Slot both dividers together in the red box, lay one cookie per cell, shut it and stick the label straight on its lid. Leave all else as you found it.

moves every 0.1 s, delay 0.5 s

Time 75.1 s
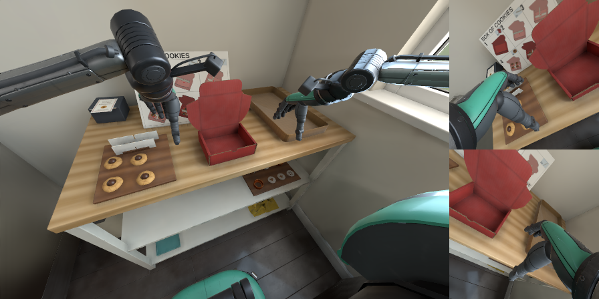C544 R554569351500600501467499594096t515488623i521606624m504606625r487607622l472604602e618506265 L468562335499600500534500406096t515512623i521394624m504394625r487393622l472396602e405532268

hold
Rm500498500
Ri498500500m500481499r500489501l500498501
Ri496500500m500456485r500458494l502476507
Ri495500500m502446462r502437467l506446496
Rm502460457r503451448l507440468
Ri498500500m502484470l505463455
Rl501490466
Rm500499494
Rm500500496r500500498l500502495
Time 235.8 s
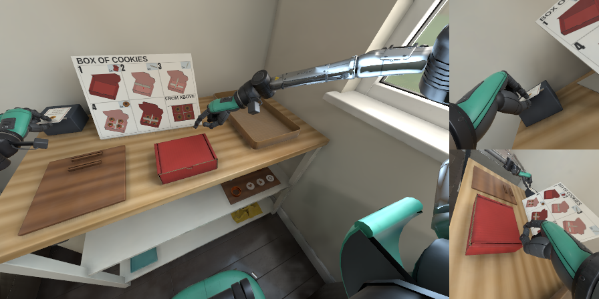C544 R494582362478598504404478516000t533578595i529610621m505540564r490538559l478538555e585509307 L339588368477562575518579441000t515464625i516446626m507457574r490459566l478460559e399572248

Lm500500497r500500497l500500498
Le495496497
Lm500500497r500499497l500499498
Le493494496
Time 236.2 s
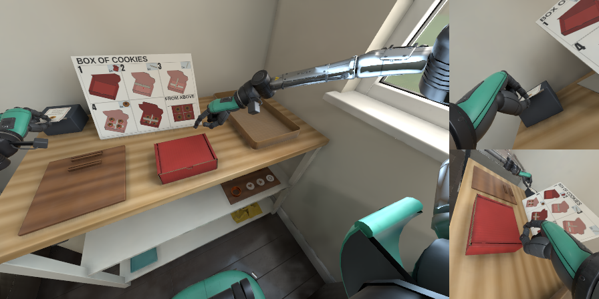C544 R494582362478598503404478516000t533578595i529610621m505540564r490538559l478538555e585509307 L339588368477561576518579441000t515461623i516447626m507457570r490460562l479460556e399572248

hold
Lm500499498r499499499l500499499e493494497
hold
hold
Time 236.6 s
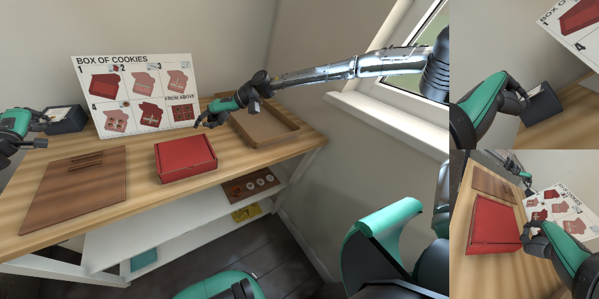C544 R494582362478598503404478516000t533578595i529610621m505540564r490538559l478538555e585509307 L339588369477561576518579441000t515461623i516447626m507457567r490460559l479460553e397571248

Lm500499499r500499499
hold
hold
L499492502
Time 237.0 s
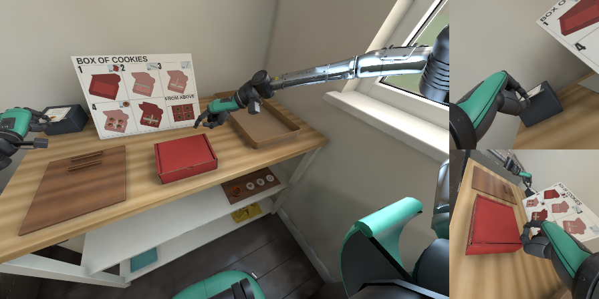C544 R494582362478598503404478516000t533578595i529610621m505540564r490538559l478538555e585509307 L340588369477561576518579441000t515461623i516447626m507456564r490458557l478459552e395569247

L498483505
L498476508
L497473509
L497468510
L498465509
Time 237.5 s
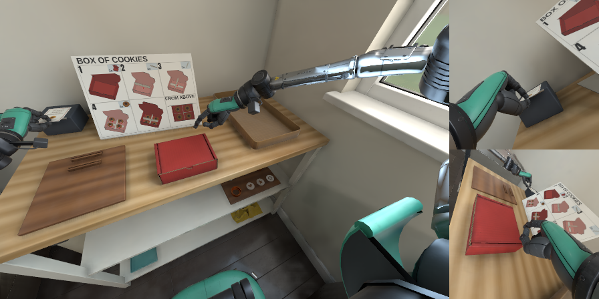C544 R494582362478598503404478516000t533578595i529610621m505540564r490538559l478538555e585509307 L339587369477561575518579441000t515461623i517448625m507455563r490458556l478458551e395568246

L509471499502499501500
L522483487504498501500
L536494477506498501500
L544496472507498501500
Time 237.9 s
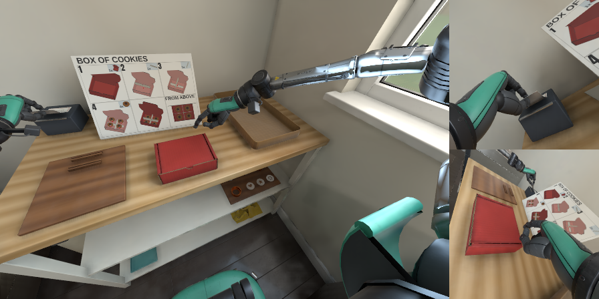C544 R494582362478598503404478516000t533578595i529610621m505540564r490538559l478538555e585509307 L338576373477562575518579441000t515460623i517450625m507455563r490458556l478458551e393560249

L548497472506498502500
L550498474506498503500
L551499476506498502500
L551500478505498502500
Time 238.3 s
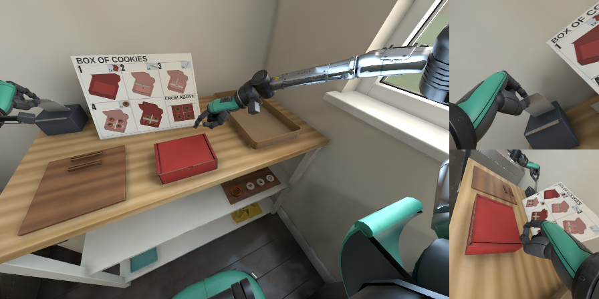C544 R494582362478598503404478516000t533578595i529610621m505540564r490538559l478538555e585509307 L346568369474557578518582446000t515460623i517450625m507455563r490458556l478458551e386560238

L552499481504499502500
L553500483504499502500
L553500486503499501500
L554501488502499501500
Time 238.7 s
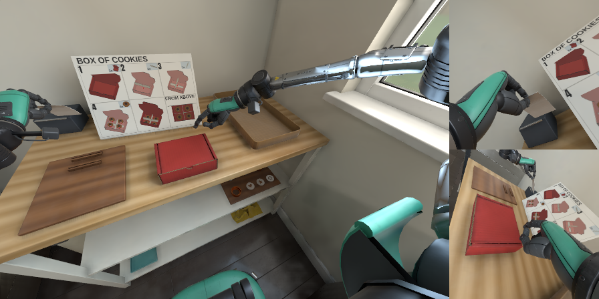C544 R494582362478598503404478516000t533578595i529610621m505540564r490538559l478538555e585509307 L367567358470549582517587454000t515460623i517450625m507455563r490458556l478458551e385568223

L555501490
L555501491
L555501492499500499500e515516512
L555500493498499498500e517515516
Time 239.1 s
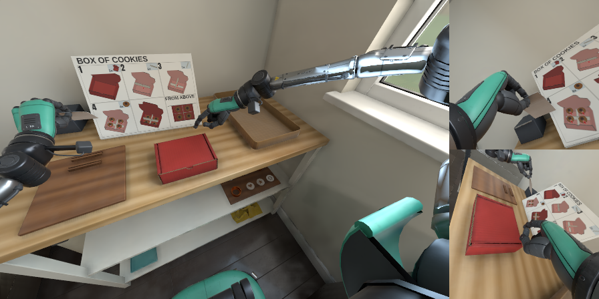C544 R494582362478598503404478516000t533578595i529610621m505540564r490538559l478538555e585509307 L389566351468544584516590459000t515460623i517450625m507455563r490458556l478458551e387574218

L555500495498499498500e521517520
L555500496497500498500e525518522
L555501495496500497500e528518523
L555500495496499496500e532517524
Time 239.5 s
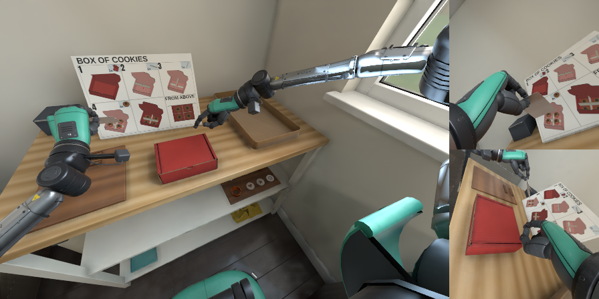C544 R494582362478598503404478516000t533578595i529610621m505540564r490538559l478538555e585509307 L412567346467544584516590459000t515460623i517450625m507455563r490458556l478458551e393581221

L555500495495499496500e536516525
L555500494495499496500e539513525
L554501493495499495500e541511523
L551501493495498495500e542509520
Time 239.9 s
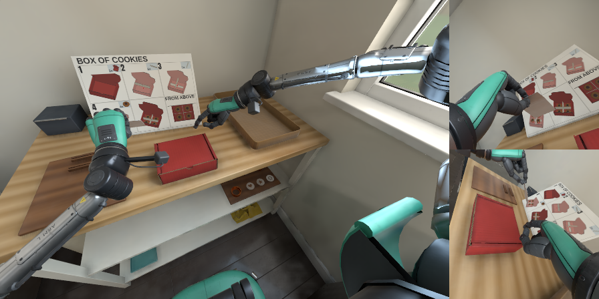C544 R494582362478598503404478516000t533578595i529610621m505540564r490538559l478538555e585509307 L435567344468549581520587456000t515460623i517450625m507455563r490458556l478458551e403588230

L542502494495498496500e536506516
L530502495497499497500
L516501496498499498500
L506501498
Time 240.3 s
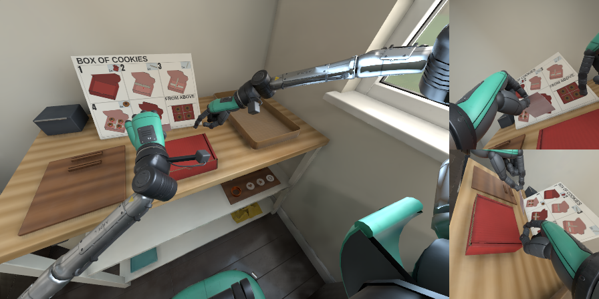C544 R494582362478598503404478516000t533578595i529610621m505540564r490538559l478538555e585509307 L458568341470556577527583451000t515460623i517450625m507455563r490458556l478458551e419594240

hold
hold
hold
hold
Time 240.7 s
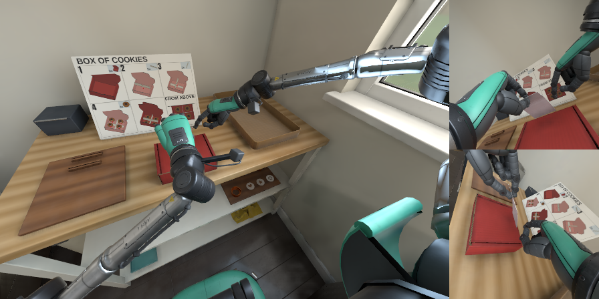C544 R494582362478598503404478516000t533578595i529610621m505540564r490538559l478538555e585509307 L472569339471561574532579447000t515460623i517450625m507455563r490458556l478458551e431596245

hold
hold
hold
R502498496500501500500e507502497 L497501501500500501500
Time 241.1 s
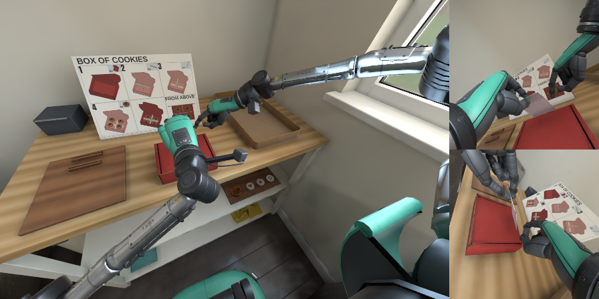C544 R494582362478598503404478516000t533578595i529610621m505540564r490538559l478538555e585509307 L472569339471562573532578447000t515460623i517450625m507455563r490458556l478458551e432596245

R504497494500503500500e510501495 L495503503499499502500
Re507500496 L495507505
L498510504
R499500501e501504501 L499512500
R498500502e501504501 L502511496
R496501500e500505502 L504511492
R493503497e499506503 L505513490
